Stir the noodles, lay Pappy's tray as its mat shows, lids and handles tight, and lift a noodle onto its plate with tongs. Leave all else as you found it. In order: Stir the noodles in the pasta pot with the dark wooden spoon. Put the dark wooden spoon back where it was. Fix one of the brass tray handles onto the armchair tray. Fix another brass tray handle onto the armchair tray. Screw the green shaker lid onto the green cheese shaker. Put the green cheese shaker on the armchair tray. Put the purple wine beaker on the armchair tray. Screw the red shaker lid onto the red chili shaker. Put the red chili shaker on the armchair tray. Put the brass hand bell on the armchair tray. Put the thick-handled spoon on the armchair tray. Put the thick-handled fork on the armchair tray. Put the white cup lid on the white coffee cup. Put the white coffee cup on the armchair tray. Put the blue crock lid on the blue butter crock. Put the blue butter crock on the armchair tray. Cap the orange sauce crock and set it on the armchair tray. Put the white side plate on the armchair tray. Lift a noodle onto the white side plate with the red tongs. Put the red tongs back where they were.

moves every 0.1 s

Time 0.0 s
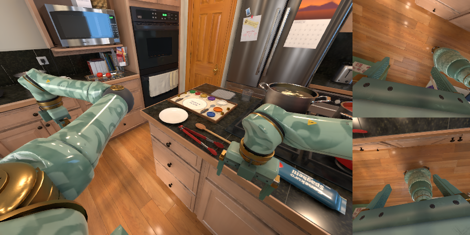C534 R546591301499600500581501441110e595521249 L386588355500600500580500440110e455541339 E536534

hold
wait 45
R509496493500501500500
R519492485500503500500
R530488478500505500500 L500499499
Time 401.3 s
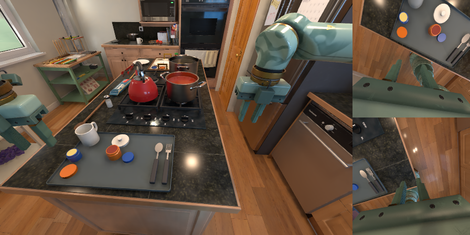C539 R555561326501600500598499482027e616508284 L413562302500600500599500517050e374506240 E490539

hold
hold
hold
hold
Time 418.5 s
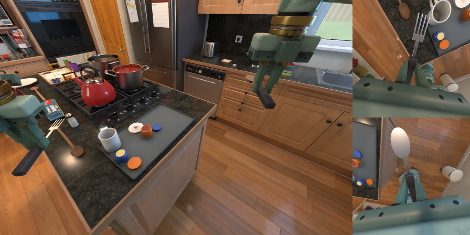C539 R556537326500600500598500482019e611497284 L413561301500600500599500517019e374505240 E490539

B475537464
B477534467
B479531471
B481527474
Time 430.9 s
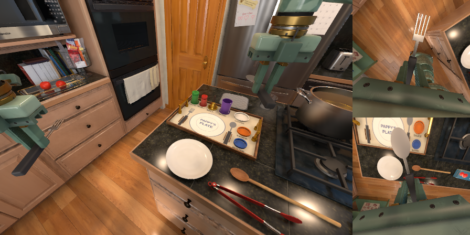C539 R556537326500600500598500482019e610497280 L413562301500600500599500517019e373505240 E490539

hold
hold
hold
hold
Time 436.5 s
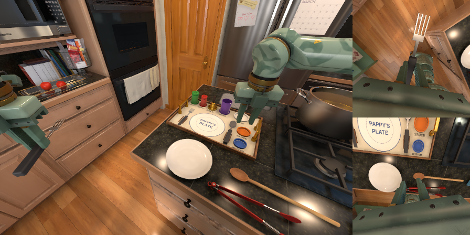C539 R556566330500600501598500480028e614512286 L413562301500600500599500517019e373506240 E490539

R495479484499495500500
R498490491
hold
hold
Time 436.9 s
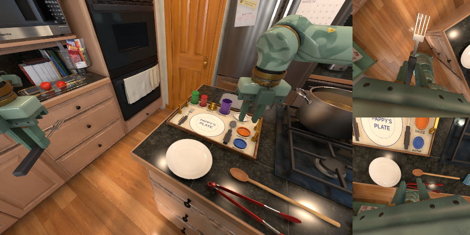C539 R556562327500600501598500483028e615510285 L413562301500600500599500517019e373506240 E490539

hold
hold
hold
B500500495
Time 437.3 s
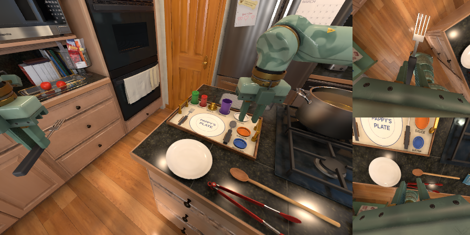C539 R556562327500600500598500483028e615510285 L413562301500600500599500517019e373506240 E490539

B500500486
R500500500 B500500475
B500500465
B500500456
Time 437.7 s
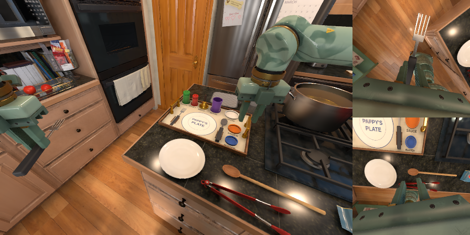C539 R555562327500600500598500483028e613510287 L413562301500600500599500517019e372506238 E490539

B500500447
B500500439
B500500433
B500500427
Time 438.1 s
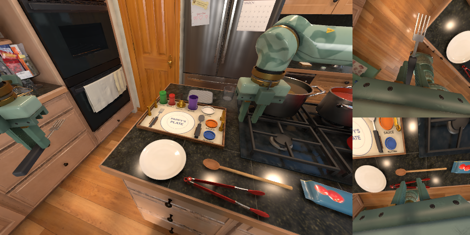C539 R555562327500600500598500483028e613510288 L413562301500600500599500517019e372506237 E490539

B500500422
B500500419
B500500417
B500500416
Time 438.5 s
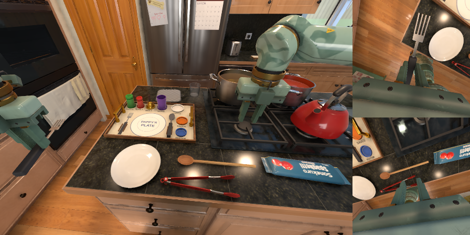C539 R555562327500600500598500483028e612510288 L413562301500600500599500517019e372506236 E490539

B500500418
B500500420
B500500423
B500500428
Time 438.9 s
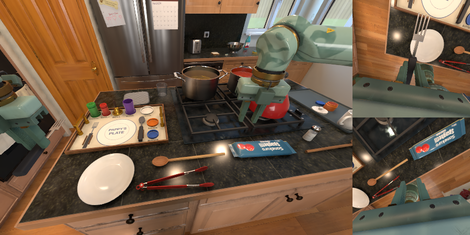C539 R555562327500600500598500483028e613510288 L413562301500600500599500517019e372506237 E490539

B500500435
B500500442
B500500450
B500500459
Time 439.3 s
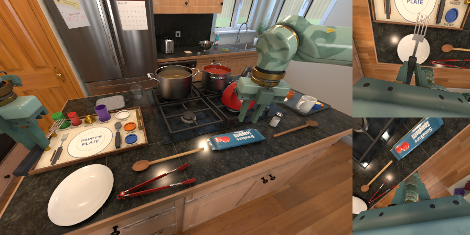C539 R555562327500600500598500483028e613510286 L413562301500600500599500517019e372506238 E490539

B500500468
B500500478
B500500488
B500504497
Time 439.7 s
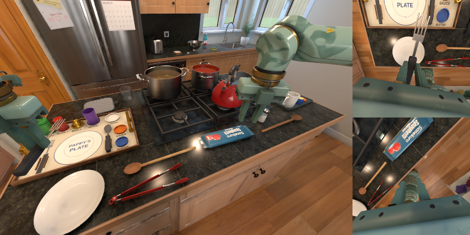C539 R555562327500600500598500483028e614510285 L413562301500600500599500517019e373506240 E490539

B498514501
B497526501
B496536501
B496540501
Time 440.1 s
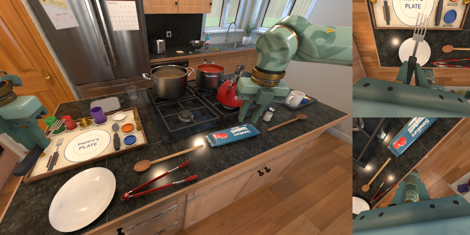C539 R555562327500600500598500483028e617510285 L413562301500600500599500517019e375506241 E490539

B496538501
B497530500
B498517500
hold
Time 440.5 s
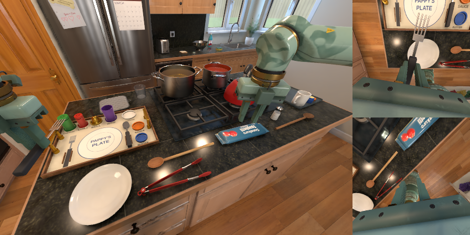C539 R556562327501600500598500483028e616510285 L413562302500600501599500517019e374506241 E490539

hold
hold
hold
hold
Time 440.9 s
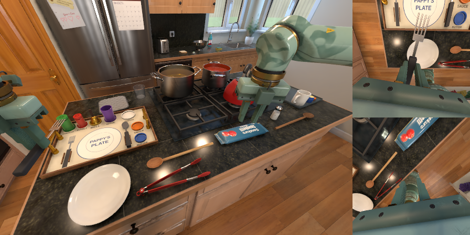C539 R555562327500600500598500483028e615510285 L413562301500600500599500517019e373506240 E490539

hold
hold
hold
hold
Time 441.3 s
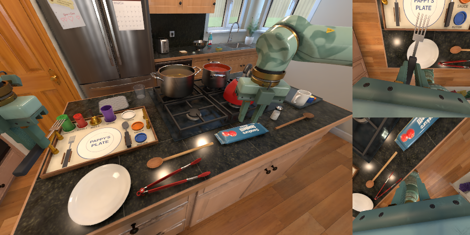C539 R555562327500600500598500483028e614510285 L413562301500600500599500517019e373506240 E490539

hold
L493506506500499500500
L486513513500497500500
L477520520500496500500
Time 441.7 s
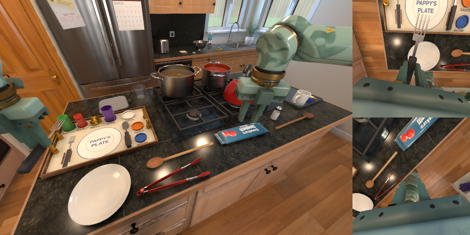C539 R555562327500600500598500483028e614510285 L409566305500600500598500520019e372507242 E490539

L471524525500495500500
L469527528500495500500
L469528529501495501500
L469528529501495501500e501523518
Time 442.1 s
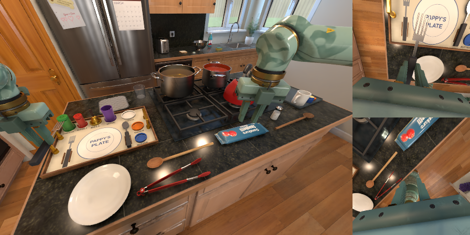C539 R555562327500600500598500483028e615510285 L397577317500600500596500526019e373513248 E490539

L469527528501494501500e503522520
L468528528501494500500
L468527529501495500500
L471525527501495501500
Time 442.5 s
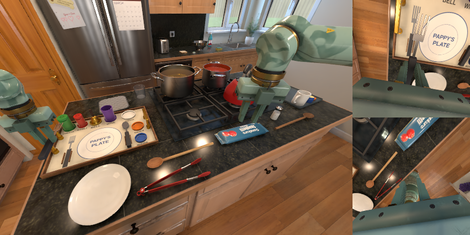C539 R555562327500600500598500483028e615510285 L384589329501600499594499534019e375522256 E490539

L474522524501496501500
L481517518501497501500
L487510512500498500500
L494504506
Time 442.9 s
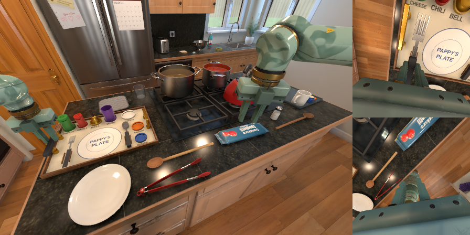C539 R555562327500600500598500483028e615510285 L376595336501600499593500538019e379528264 E490539

L498501502
L500499500501500501500
hold
hold
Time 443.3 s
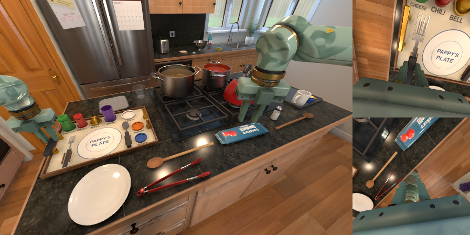C539 R555562327500600500598500483028e615510285 L376596336500600500593500538019e380528264 E490539

L505510503
L509521507500501500500
L507531506
L502533502
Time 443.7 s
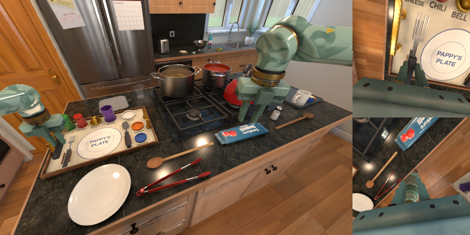C539 R555562327500600500598500483028e614510285 L379605338500600500593500537019e381532267 E490539

L500533499
L500529499
L500521499
L500514499e502506503
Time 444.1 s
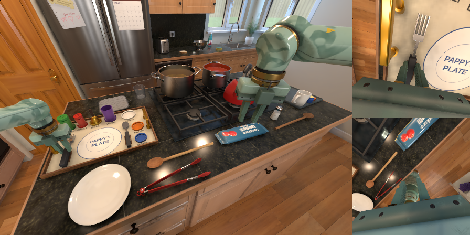C539 R555562327500600500598500483028e615510285 L379617338500600500593500537019e383539269 E490539

L500507500e503500504
Le502499502
hold
hold
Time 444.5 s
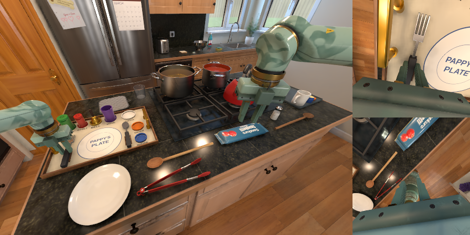C539 R555562327500600500598500483028e614510285 L379618338500600500593500537019e383539270 E490539

L500500500500500500510
L500500500500500500509
hold
hold
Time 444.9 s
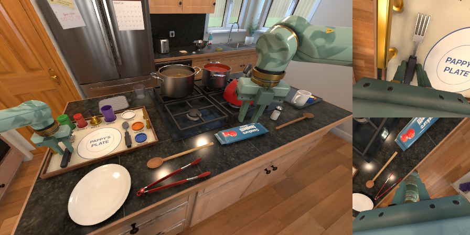C539 R555562327500600500598500483028e615510285 L379618338500600500593500537028e383539269 E490539

hold
hold
L501488498
L504476495
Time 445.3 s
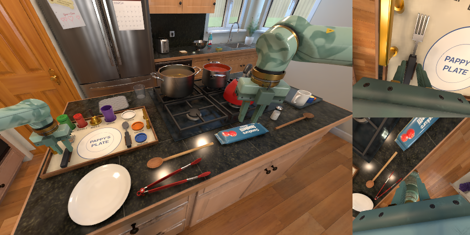C539 R555562327500600500598500483028e615510285 L379615338500600500593500537028e383538269 E490539

L513467487500502500500
L522464478500504500500
L528462473500505499500
L528462472499505499500
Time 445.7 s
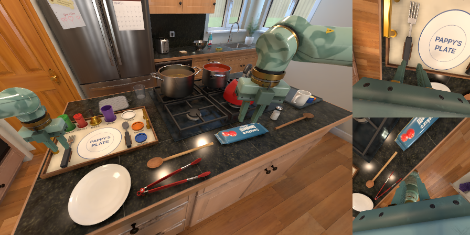C539 R555562327500600500598500483028e614510285 L388600329500600501595500532028e376528260 E490539

L528462472499504499500
L528462472499504500500
L528461472499505500500e495477481
L528461472499505499500
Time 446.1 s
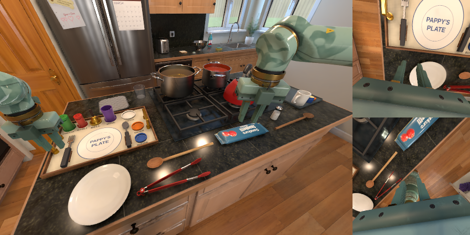C539 R555562327500600500598500483028e615510285 L399583318499600501597500526028e373519251 E490539

L528461473499505499500
L527462473499505499500
L526463474499504499500
L524467476499504499500
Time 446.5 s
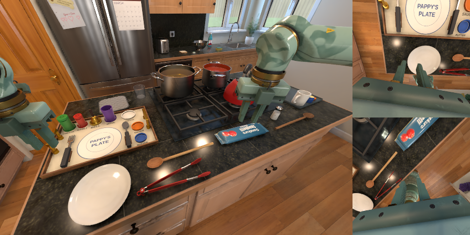C539 R555562327500600500598500483028e614510285 L408570308500600501598500520028e372512244 E490539

L519475482499503500500
L512483488499502500500
L506491494
hold
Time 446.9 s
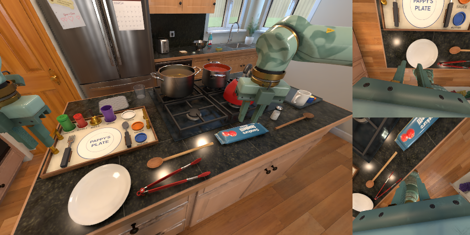C539 R555562327500600500598500483028e614510285 L414562302500600500599500517028e372507242 E490539

hold
hold
hold
hold
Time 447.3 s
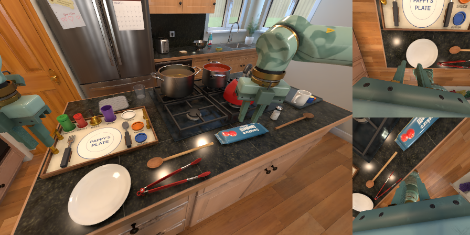C539 R555562327500600500598500483028e614510285 L414562302500600500599500517028e373507242 E490539

B500497501
B500492504
B500486507
B501480509
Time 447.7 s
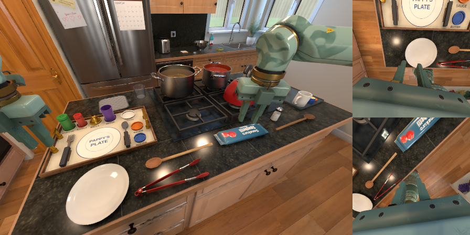C539 R555562327500600500598500483028e614510284 L414562302500600500599500517028e372507242 E490539

B501473511
B501468514
B501463517
B501459519
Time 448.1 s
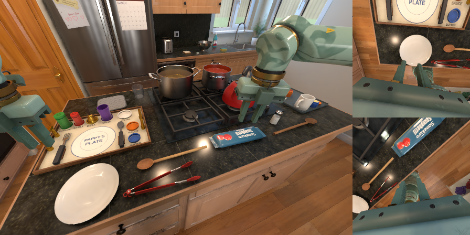C539 R555562327500600500598500483028e615510285 L414562302500600500599500517028e373507242 E490539

B501454521
B502450522
B502447524
B502444525
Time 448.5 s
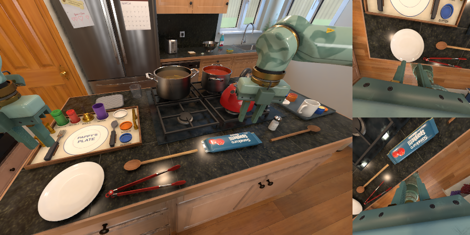C539 R555562327500600500598500483028e612510283 L414562302500600500599500517028e370507243 E490539

B502441527
B502440527
B502439528
B502439527
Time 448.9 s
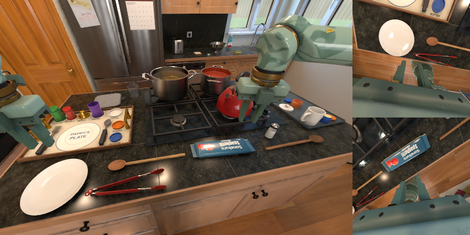C539 R555562327500600500598500483028e612510283 L414562302500600500599500517028e370507243 E490539

B503438527
B503439527
B502441527
B502443526
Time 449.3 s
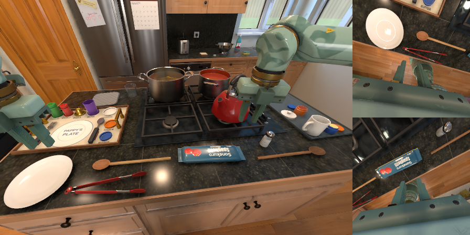C539 R555562327500600500598500483028e612510283 L414562302500600500599500517028e370507243 E490539

B502446525
B502449523
L500500500 B501452521
B501456519
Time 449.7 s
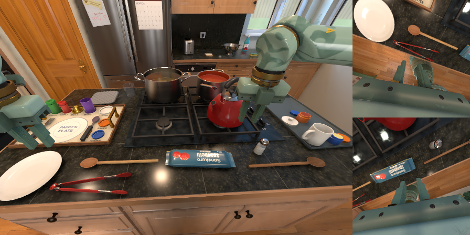C539 R555562327500600500598500483028e614510285 L414562302500600500599500517028e372507242 E490539

B501461518
B501466516
B501471513
B501476510
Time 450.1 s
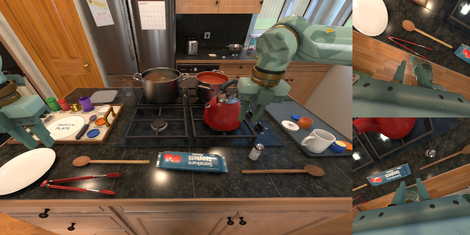C539 R555562327500600500598500483028e613510284 L414562302500600500599500517028e371507242 E490539

B500483508
B500489505
B500495503
B500497501
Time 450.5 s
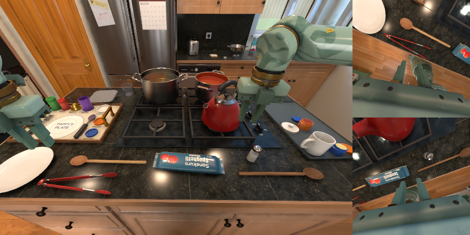C539 R555562327500600500598500483028e614510285 L414562302500600500599500517028e372507242 E490539

B498495502
B497490503
B495485505
B493481506
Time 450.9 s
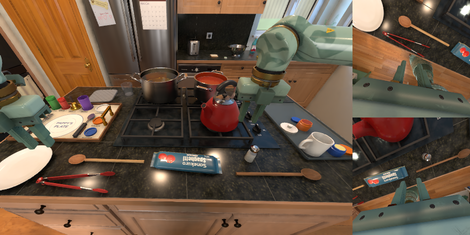C539 R555562327500600500598500483028e614510285 L414562302500600500599500517028e372507243 E490539

B492477508
B491473509
B489469510
B488465511
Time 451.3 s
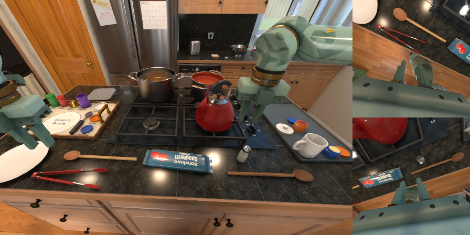C539 R555562327500600500598500483028e613510285 L414562302500600500599500517028e371507243 E490539

B487462513
B486459514
B485456515
B485454516
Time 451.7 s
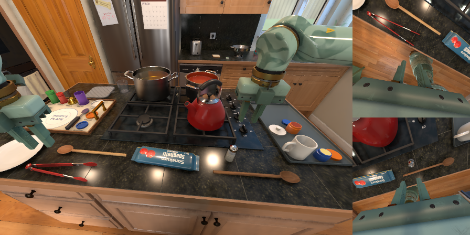C539 R555562327500600500598500483028e613510285 L414562302500600500599500517028e371507243 E490539

B484452516
B483451516
B483450517
B483449517
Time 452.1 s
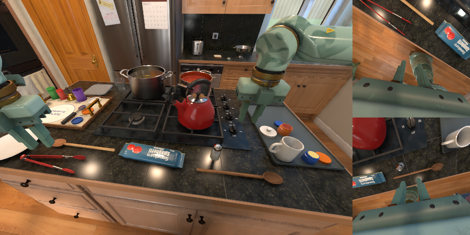C539 R555562327500600500598500483028e612510285 L414562302500600500599500517028e370507244 E490539

B483448517
B483449517
B483449517
B483450517
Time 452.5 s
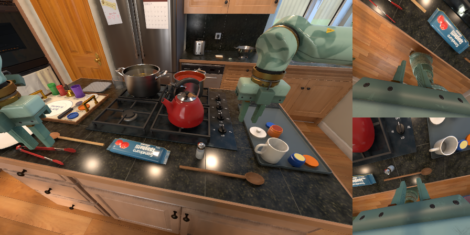C539 R555562327500600500598500483028e612510285 L414562302500600500599500517028e370507243 E490539

B483451517
B484454516
B485456515
B486458514
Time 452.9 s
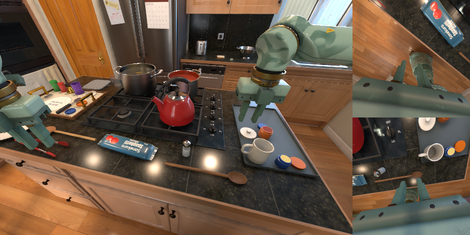C539 R555562327500600500598500483028e612510285 L414562302500600500599500517028e370507243 E490539

B487461513
B488464512
B489467510
B490471509
